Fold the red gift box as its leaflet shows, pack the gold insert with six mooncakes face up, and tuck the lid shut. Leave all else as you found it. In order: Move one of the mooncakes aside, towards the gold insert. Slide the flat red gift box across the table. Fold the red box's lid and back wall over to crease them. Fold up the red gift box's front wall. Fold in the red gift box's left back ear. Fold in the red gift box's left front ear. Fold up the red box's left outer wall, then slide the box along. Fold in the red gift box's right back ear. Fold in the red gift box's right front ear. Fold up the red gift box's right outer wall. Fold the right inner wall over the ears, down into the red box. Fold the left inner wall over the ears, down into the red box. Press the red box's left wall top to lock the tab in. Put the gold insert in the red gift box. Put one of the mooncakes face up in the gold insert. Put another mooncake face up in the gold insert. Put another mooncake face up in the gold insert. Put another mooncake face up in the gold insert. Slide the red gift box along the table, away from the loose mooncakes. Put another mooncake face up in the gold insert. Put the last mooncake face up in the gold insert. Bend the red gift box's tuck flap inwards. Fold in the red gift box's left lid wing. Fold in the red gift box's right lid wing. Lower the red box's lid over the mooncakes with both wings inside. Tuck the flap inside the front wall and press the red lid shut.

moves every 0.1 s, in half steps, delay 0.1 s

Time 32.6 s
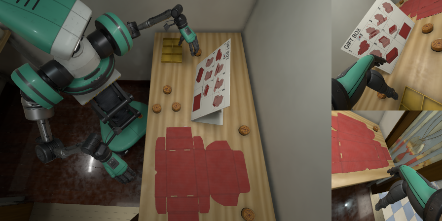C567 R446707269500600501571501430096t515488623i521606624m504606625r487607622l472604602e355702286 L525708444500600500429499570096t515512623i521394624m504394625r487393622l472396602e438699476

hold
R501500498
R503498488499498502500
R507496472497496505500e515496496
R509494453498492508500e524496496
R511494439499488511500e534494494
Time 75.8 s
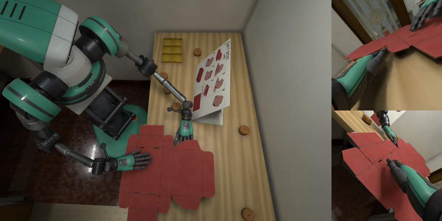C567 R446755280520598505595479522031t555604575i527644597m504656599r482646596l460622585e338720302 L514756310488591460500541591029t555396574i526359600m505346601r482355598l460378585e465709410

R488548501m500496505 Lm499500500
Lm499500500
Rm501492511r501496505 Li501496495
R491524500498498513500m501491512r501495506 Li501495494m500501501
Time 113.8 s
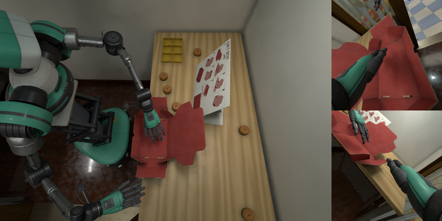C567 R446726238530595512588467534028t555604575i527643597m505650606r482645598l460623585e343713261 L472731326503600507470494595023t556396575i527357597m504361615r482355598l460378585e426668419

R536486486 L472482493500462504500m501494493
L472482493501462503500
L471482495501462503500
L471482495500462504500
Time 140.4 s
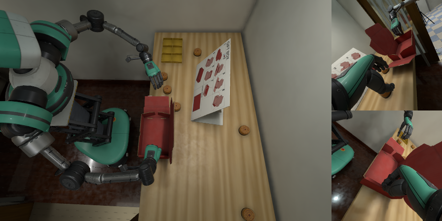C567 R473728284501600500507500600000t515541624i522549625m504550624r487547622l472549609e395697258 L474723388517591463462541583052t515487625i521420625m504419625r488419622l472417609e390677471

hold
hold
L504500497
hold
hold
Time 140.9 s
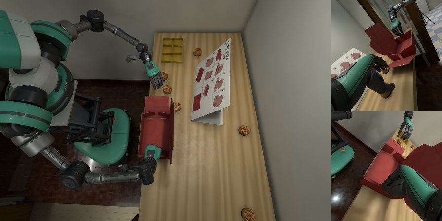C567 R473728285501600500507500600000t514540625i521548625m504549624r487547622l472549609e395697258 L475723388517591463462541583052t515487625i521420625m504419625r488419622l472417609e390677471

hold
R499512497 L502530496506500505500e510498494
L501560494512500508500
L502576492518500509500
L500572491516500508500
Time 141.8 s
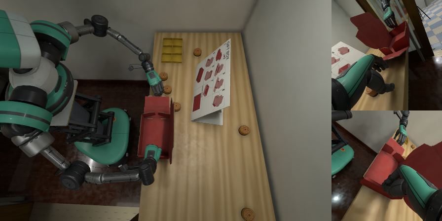C567 R473728285501600500507500600000t514540625i521548625m504549624r487547622l472549609e395697258 L474738383514594468462535585052t515487625i520420625m504419625r488419622l472417609e394681466

L503454453486514493500
L504470464491514496500m500500501e518504484
L503484479496510498500i501499501m501499501
Li501499500
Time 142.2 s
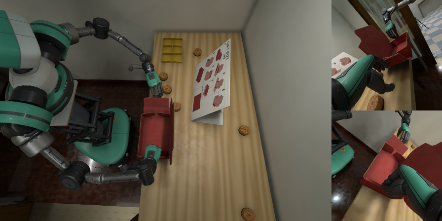C567 R473728284501600500507500600000t514539625i521547625m504548624r487547622l472549609e395697258 L475730374514590458471544585051t515487624i521420625m503420625r488419622l472417609e396683464

hold
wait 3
L502502501
hold
L502502501
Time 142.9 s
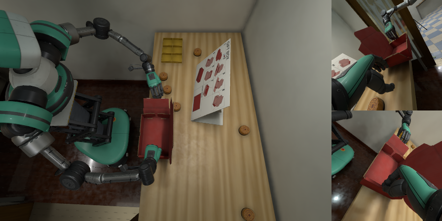C567 R473728285501600500507500600000t514539625i521547625m504548624r487547622l472549609e395697258 L475730374514590458472544585052t515487624i521419625m504420626r488419622l472417609e397683463

hold
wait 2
L501490483497508501500
L502480468496516500500
L503476457494518499500
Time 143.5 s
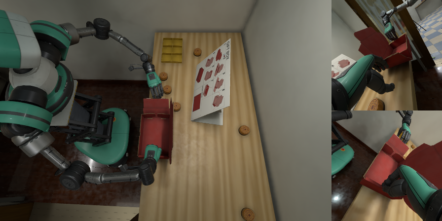C567 R473728285501600500507500600000t514539625i521547625m504548624r487547622l472549609e395697258 L475729372512589457474545585052t515487624i521419625m504420626r488419622l472417609e397683463

L504480455495518497500
L503484451494520499500m499500499
L506488445494520499500
L508490442492520498500
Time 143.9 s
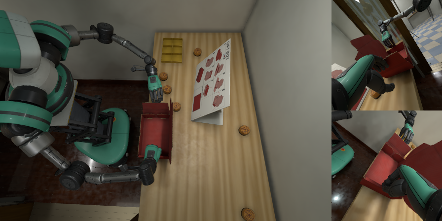C567 R473728285501600500507500600000t514539625i521547625m504548624r487547622l472549609e395697258 L475725363507587452486549586052t515487624i521419625m504420625r488419622l472417609e403685456

L509492440492522498500t500498500i500503500m500502500r500503500l500502500e536506444
L506490445498520499500t500494499m500501500
L505488452507514499500t501485498i499507500m501503500r500505500l500504500
L505490458515510501500t502475495i499513498m501506499
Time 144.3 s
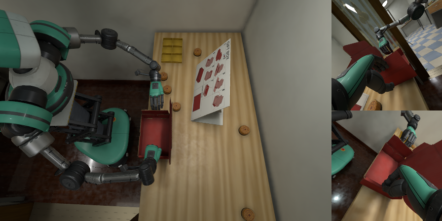C567 R473728284501600500507500600000t514539625i521547625m504548624r487547622l472549609e395697258 L476723352501586448498552586045t515483624i521422625m504423625r488421622l472419609e410687446

L503492461519508502500t502474494i499515498m500508499r500505500l500505500
L500498462522504500500t502479493i500514497m500508499
L499504464527502499500t500492498i500507499m500505500r500505499l500505500
L500510467529500499500t498520506i501492502m500497502
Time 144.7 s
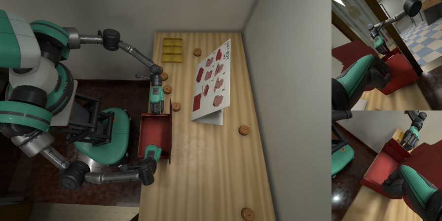C567 R473728284501600500507500600000t514539625i521547625m504548624r487547622l472549609e395697258 L476722345499592460502540592002t518454617i520439623m504434623r488428622l472425609e415682439

L501514470531500499500t497521507i501492503m500496503r500503500l500504500
L499518473531500499500m500495504
L500518478529500500500i500495502m500496503r500501500e523466465
L500516487520500501500m500496502
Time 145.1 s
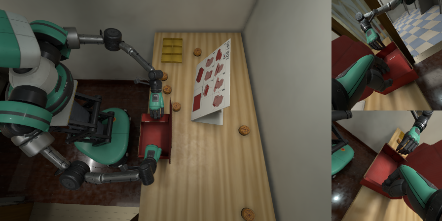C567 R473728284501600500507500600000t514539625i521547625m504548624r487547622l472549609e395697258 L476724341499598480502520598025t515474624i521434625m504433625r488432621l472429609e420676433

L501508494509500500500i500496501
Lm499495501
hold
L501504498i500498500
L502506501
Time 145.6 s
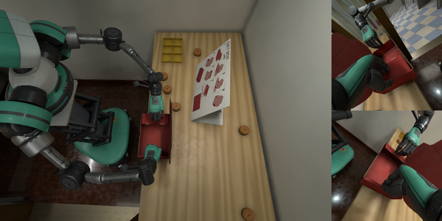C567 R473728284501600500507500600000t514539625i521547625m504548624r487547622l472549609e395697258 L476725340499599486503514599028t515474624i521431626m504431626r488431621l472429609e422673430

L503512504498500499500
L504516506m500498500
L503520508497500501500i500502500
L504520506m500501500
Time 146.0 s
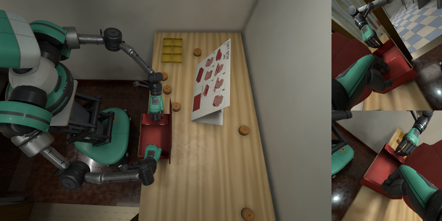C567 R473728284501600500507500600000t514539625i521547625m504548624r487547622l472549609e395697258 L476726340500599485503515599030t515474624i521430626m504429626r488431621l472429609e422674430

L503520504502498501500
L503522499504500500500m501503500
L501526498506500501500t501500500m501504499
L501528498509500500500m501504499
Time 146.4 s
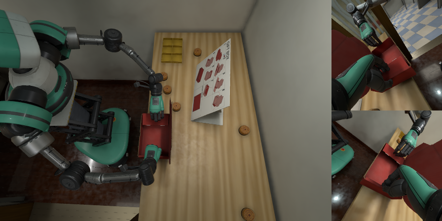C567 R473728284501600500507500600000t514539625i521547625m504548624r487547622l472549609e395697258 L476729341499599486503514599030t514475624i521432626m504428626r488431621l472429609e422675430

L501530498511500501500m500504499
L501534498511500501500
L501538498513500502500t500499500m500502500
L501540498513498500500
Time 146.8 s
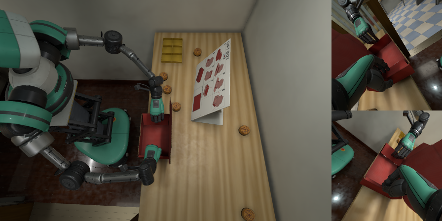C567 R473728284501600500507500600000t514539625i521547625m504548624r487547622l472549609e395697258 L476734340500600491503509600029t515476624i521432626m504432625r488431621l472429609e422675427

L501540498513500500500t500498500i500500499
L502532501509500500500t500492499i500505499r500505500l500506500
L504520502t501491498i500506499r500506500
L503510504t501490498i500506499
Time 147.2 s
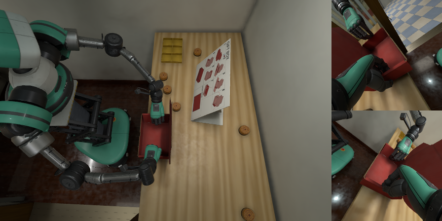C567 R473728284501600500507500600000t514539625i521547625m504548624r487547622l472549609e395697258 L476740340500600499503501600028t515475624i521432625m504432625r488432621l472430609e423676423

L503508504t501490498i500505499m500502500r500503500l501503500
L502506505t500489497r500501500
L502506505497500501500t500489497i499506499m500502499r500502499
L501506507496500500500t500488497i499507498m500503499
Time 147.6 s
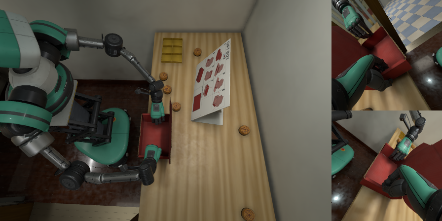C567 R473728284501600500507500600000t514539625i521547625m504548624r487547622l472549609e395697258 L476741341500600500503500600022t516472624i521435625m504434625r488436622l473436609e423676423

L503506508493498501500t501488497i499508498r500503499
L503506508493498501500t501487497i500509498m500504499
L503506508493500501500t501486497i500510498l500501500
L503506508496500500500t501485496i500511497m500505498
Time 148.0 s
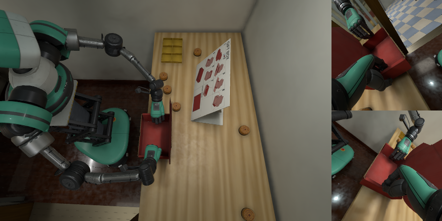C567 R473728284501600500507500600000t514539625i521547625m504548624r487547622l472549609e395697258 L476741341500600495503505600021t515470623i521435625m504434625r487435622l473437609e422678425

L503506508t501484495i499513496m500507498r500504499l500502500
hold
Lt501483495i499515496m500508498r501506498
Lt502482494i499515495m500508497l500502499
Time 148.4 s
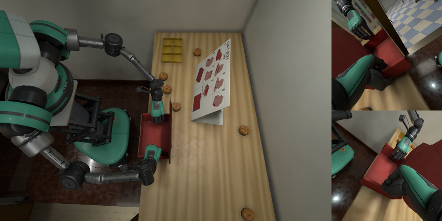C567 R473728284501600500507500600000t514539625i521547625m504549624r487547622l472549609e395697258 L476741342500600493503507600019t515469623i521434626m504434625r487435622l473438610e421678426

hold
Lt502480493i499516495
Lt502479492i500516495m501508497
L504506506497498501500t502478492i500517495
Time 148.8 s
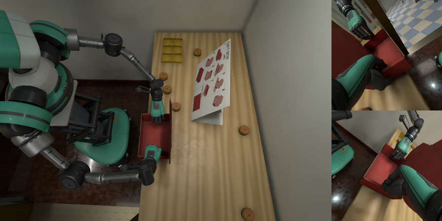C567 R473728284501600500507499600000t514539625i521547625m504548624r487547622l472549609e395697258 L476741342500600493503507600019t515469623i520435625m504434625r488435622l472439609e421678426

L504506506493498501500
L502506505493498501500t502476491i499517494m500509497r500505498
L502506505494500499500
L503504504496500500500t502475490i499517494m500508497r500505499
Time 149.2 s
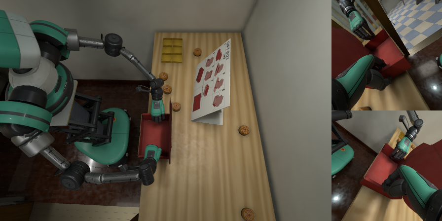C567 R473728284501600500507500600000t514539625i521547625m504548624r487547622l472549609e395697258 L476741342499600490503510599013t515466623i521438625m505437624r488437621l472439609e421679427

L502504501
Lt503475489i499516494m500507497r500504499l500502500e501496503
Lt503476489i499515494m500506498r500504499l500501500
Lt503475489m500506498
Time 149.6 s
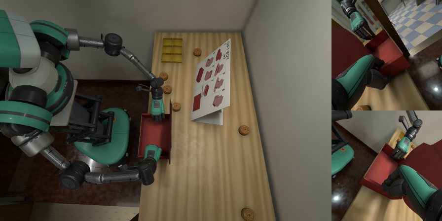C567 R473728285501600500507500600000t514539625i521547625m504548624r487547622l472549609e395697258 L476741343499599489503511599004t515462622i521443624m504442623r488441620l473440609e420680428

Lt503474488i499516494m500506498r500504499l500501500
Li499515494
L501502498500500500500r501504499
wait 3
Lt502482493i499510496m500504498r500503499
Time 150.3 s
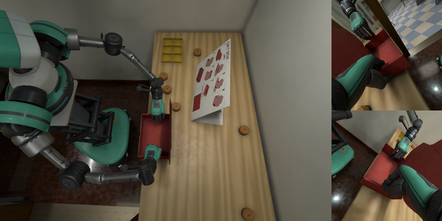C567 R473728284501600500507500600000t514539625i521547625m504548624r487547622l472549609e395697258 L476741343499599489503511599003t515462622i522444625m504443623r488442621l472440609e421679428

L502502496t500496499i500502499m500501500r500501500
L501502494t500501500i500499500m500499500r500499500l500499500
Lt500501500i500498500m500498500r500498500l500498500
Lt500501500i500498500m500497500r500497500l500497500
Lt500501499i500497500m500497500r500497500l500497500
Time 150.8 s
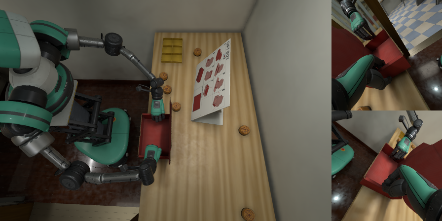C567 R473728284501600500507500600000t514539625i521548625m504548624r487547622l472549609e395697258 L476741343499599489503511599009t515465623i522442625m504441624r488441621l473439609e421679427

Lt500506500i500493500m500493500r500493500l500491500
Lt500508501i500493501m500494501r500493500
Lt500508502i499494501r500495501
Lt500504501m500498501r500497501
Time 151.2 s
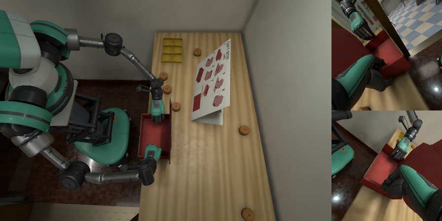C567 R473728284501600500507500600000t514539625i521548625m504548624r487547622l472549609e395697258 L476741342499599489503511599022t515472623i522435625m504434624r488433621l473431609e421679427

Lm500498501
L502500501i500499500
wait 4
L501498498
hold
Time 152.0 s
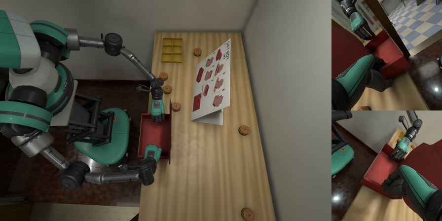C567 R473728284501600500507500600000t514539625i521548625m504548624r487547622l472549609e395697258 L476741343499599488503512599027t515474624i521432626m504432625r488432622l473430609e421679427

hold
L502502501
hold
L502500501
L498478499504498500500
L496448498509496500500
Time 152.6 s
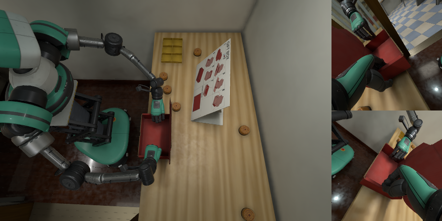C567 R473728284501600500507500600000t514539625i521548625m504548624r487547622l472549609e395697258 L476741343499599489503511599027t515474624i521432626m504432625r488432622l473430609e421679427

L495424497513494500500
L494420499515494501500
L496440500513496500500e511452505
L498472499
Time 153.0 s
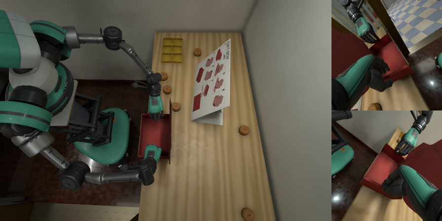C567 R473728284501600500507500600000t514539625i521548625m504548624r487547622l472549609e395697258 L475726343500600498499502600027t515474624i521432626m504432625r488432622l473430609e423671430

hold
Li500502500m500501500r499501500l500501500
Lt500496500i500506500m500505500r499505500l500505500
Lr500505500
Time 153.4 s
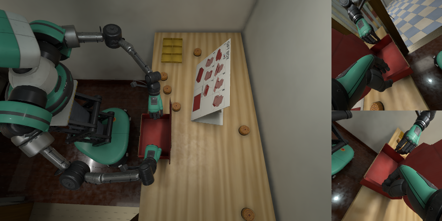C567 R473728284501600500507500600000t514539625i521548625m504548624r487547622l472549609e395697258 L475725343500600499499501600026t515474624i521433626m504433625r487432622l473430609e423668430

Lt500496500i500506500m500505500r500505500l500505500
Lt500497500i500506500m500505500r500506500l500505500
Lt500497501i500506500m500505500r500505500
Lt500497501i500506500m500505500r500506500l500504500
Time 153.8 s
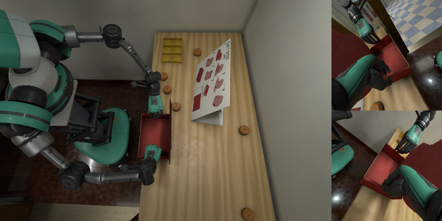C567 R473728284501600500507500600000t514539625i521548625m504548624r487547622l472549609e395697258 L475725343500600499499501600014t515469624i521441626m504439626r487440622l473437609e423668430

Lt500496500i500506500m500506500r500506500l500504500
Lt500494500i500506500m500506500r500506500l500504500
Lt500493500m500506500r500505500l500504500
Lt500494500l500504500
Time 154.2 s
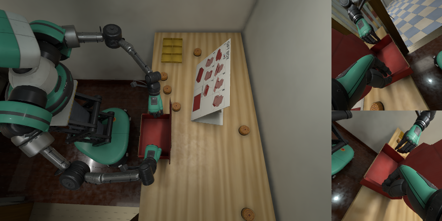C567 R473728284501600500507500600000t514539625i521548625m504548624r487547622l472549609e395697258 L475725343500600499499501600002t515464625i521448626m504447626r487447622l473442609e423668430

L503502499t500494499l500504500
L503504499t500492498i499504499m500502499l500503500
Lt501485495i499508497m501504498
L501504498t502480492i499512495m501505497
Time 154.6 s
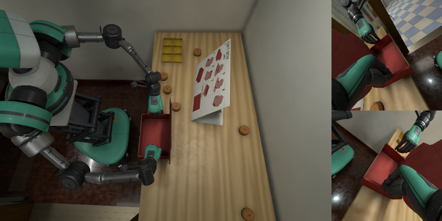C567 R473728284501600500507500600000t514539625i521548625m504548624r487547622l472549609e395697258 L475725343500600499499501600000t515459624i521449626m504450625r487449622l473446609e423668430

L501506498t502488495i499507497m500503498
Lt501497499i500501500m499500500
L502508501t501500499i500498500m500499500
L502512501t501498499
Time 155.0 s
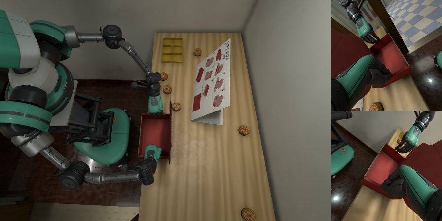C567 R473728284501600500507500600000t514539625i521548625m504548624r487547622l472549609e395697258 L475726343500600499499501600000t514459624i521451625m504451625r487449622l473447609e423669430

L500516500i500500499m501500500
L501516498t501496499m500501500
L500516500
hold
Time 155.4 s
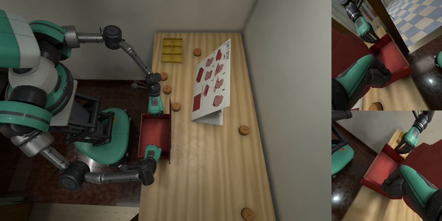C567 R473728284501600500507500600000t514539625i521548625m504548624r487547622l472549609e395697258 L475727343501600499499501600000t514461624i521452625m504452623r487449622l473447609e423669430

Lt502487495i500503498m500501500
Lt504473488i499510495m500504499
Lt506464480i498515491m501507497
Lt506465481
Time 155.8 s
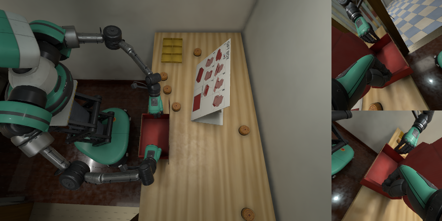C567 R473728284501600500507500600000t514539625i521548625m504548624r487547622l472549609e395697258 L475727342501600499499501600000t513458623i522454624m504453623r487449622l473447609e423670430

Lt506468483i497515492m500506497l500501500
Lt505471485i497519491m499508497r500504500l500503500
Lt505472486i498516493m500506497r500500499l499500500
R501516498 L504520502t506472485i498516492m501506497r500499500l500499500
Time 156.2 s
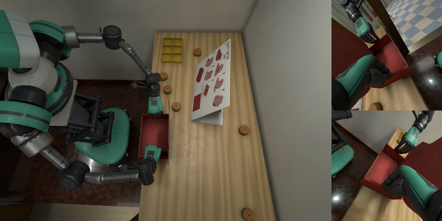C567 R473728284501600500507500600000t514539625i521548625m504548624r487547622l472549609e395697258 L475727343501600499499501600000t513454622i521452625m503453624r487451622l473449609e423670430

R499522497 L502522501t504484493i499508496m501502499r500498500
R499526497 L501526503t506471484i497518491m501508497r500503500l500501500
R501528498 L501528503t505476488i497516493m501507498l500504500
Lt504479490i497515493m500506498
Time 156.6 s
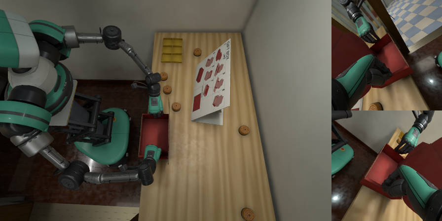C567 R473728284502600500507500600000t514539625i521548625m504549624r487547622l472549609e395697258 L475727343501600498498502600000t514454623i522452625m505452624r487451622l472448609e423670429

R501524498 L501524503t502495498i499503498m499500500r500497500l500499500
R501514498 L501514503t503496499i499501499l500497500
R508508497 L513506502t503492498i499502499
R529506496 L533506500t504480491i498512495m501503499r500501500l500502500
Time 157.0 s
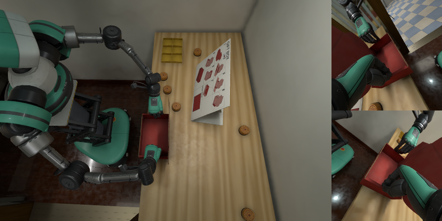C567 R473728284501600500507500600000t514539625i521548625m504549624r487547622l472549609e395697258 L475727343501600499499501600000t513456623i521451625m504452623r487449621l473448609e423670430

R550506497 L555506500t504479491i498511495r501500500l500499500
R563506497 L564506500t504481491l500499500
R563506497t502509497 L566506500t504481491i500513494m500505498r500499500
R562506496500502500500 L567506499500502500500t505478489i500515493
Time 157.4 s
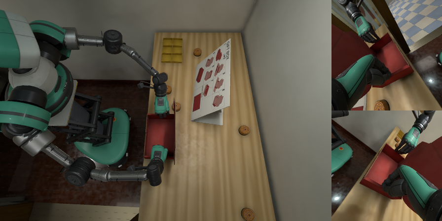C567 R482728284500600500507500600000t514540625i521548625m504548624r487547622l472549609e402693262 L485727342500600499499501600000t513454623i520449626m504451624r488449622l473447609e425670422

R555500495 L555500500t505478489i499515493m500506498
R538484494498500499500 L533486500t504478489
R516470490498502499500t502508498r500501500l500501500 L509472504503494499500t504480489i495515493m501506497r500504500l500502500
R493460486498514499500t502504499i500502500m500502500r500504500l500504500 L489460510501482498500t503490495i497509496m501502498r500501500l500499500e504480566
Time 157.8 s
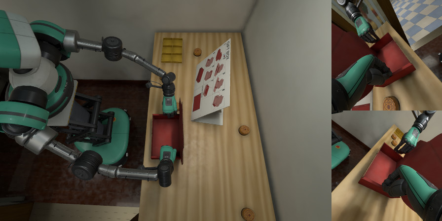C567 R491727283500600500507500600000t514540624i521548625m504549625r487547622l472549609e412685268 L494726342499600499500501600000t514451622i523451625m503451625r487449622l473447609e426669409

R476462484500526500500t501500500i500506501m500505501r500507500l500508501 L474460518500472500500t502504501i498500499m501497500r500496500l500496500e498478592
R468464483500532500500t501494500i500510501m500508501r500513501l500509500 L468462520500468500500t501514502i497492500m500489501r500492500l500493500
R468462483500534500500t501498500i500507501m500504500r500505500l500505500 L469462519500468500500t501510502i498494500m500494501l500495500
R470464484500534500500t501494500i500509500m500507500r500507500l501505499 L472464518499468502500t501513503i500491501m500491501r500491500l500493500
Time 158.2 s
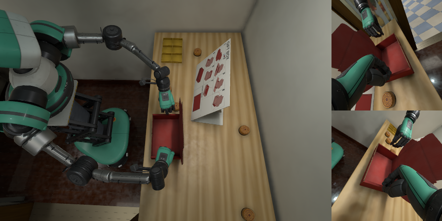C567 R487719280500600500524500597002t515537624i521554626m504555625r487557622l472557610e406688263 L489718346501600500481500598000t514458623i522446625m504445625r487445622l473443609e426664424

R472466484502532501500t500499500i500503499m500503500r500501499 L472464518499466502500t500505501i500495501m500497500r500495500l500496500
R472466484502532501500t500494500i500507499m500507500r500507500l500507500 L472464518497466501500t500507500i500493500m500493500r500493500l500493500
R476470486500528500500t500494500m500505500l500507500 L474470517497472501500t500505500
R485482490500516500500t500495500i500505500 L485482508499484502500
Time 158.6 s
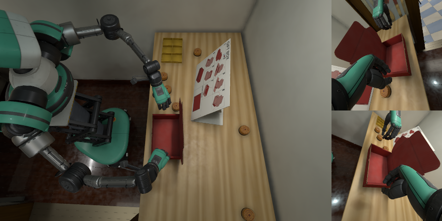C567 R482712277500600500546500589013t515533625i521561625m504561625r487562622l472563609e398692256 L484711349501600499459501591014t515468624i521438625m504438625r487437622l473435609e423659436

L495494502
hold
R502500501500500500500
hold
